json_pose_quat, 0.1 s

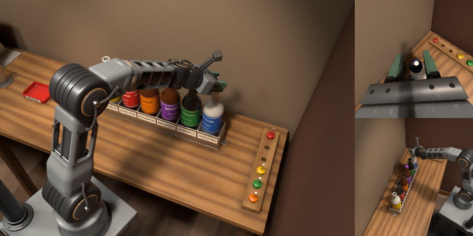R 619 -81 1121, 78 -35 -52, -41 -91 -1, 39. Camera -84 -461 1844, 52 40 -76, 62 -78 1
{"arm": {"position": [0.619, -0.081, 1.121], "rotation": [0.100, 0.852, -0.185, 0.479], "gripper": 0.039}}

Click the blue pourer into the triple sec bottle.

{"arm": {"position": [0.612, -0.078, 1.121], "rotation": [0.102, 0.853, -0.184, 0.477], "gripper": 0.045}}
